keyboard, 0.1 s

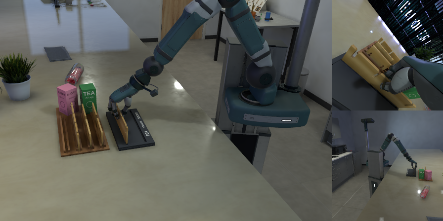R -149 638 1115, -10 99 12, -96 -6 -28, 2, tips 15 37 125, 24 53 126, 6 55 126. Base. Camera 1712, 2 48 88, 100 -5 0

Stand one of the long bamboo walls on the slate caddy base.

> f2 s1 x2
